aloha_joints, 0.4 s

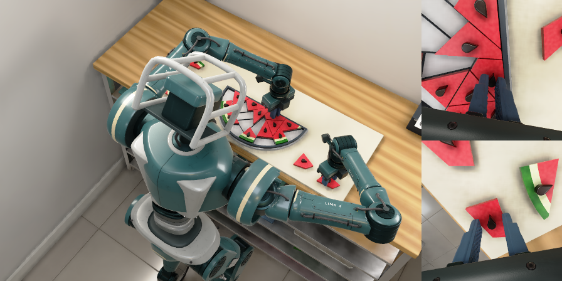R joints 106 73 -122 120 -94 73 -23, 367 -325 39, 0 1 -100, 93 -35 0, 30. L joints 99 1 -113 74 106 -71 138, 481 -38 51, -1 0 -100, 94 -34 -1, 11. Torso joints 421. Base. Camera -519 -471 1521, 44 32 -84, 58 -81 0
[1.720, 0.026, -1.981, 1.286, 1.853, -1.231, 2.405, 0.10, 1.848, 1.276, -2.129, 2.098, -1.643, 1.274, -0.399, 0.27, 0.421, 0.000, 0.000, 0.000]

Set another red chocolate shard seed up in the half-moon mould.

[1.719, 0.026, -1.982, 1.288, 1.851, -1.229, 2.407, 0.24, 1.848, 1.276, -2.129, 2.099, -1.645, 1.273, -0.397, 0.07, 0.421, 0.000, 0.000, 0.000]
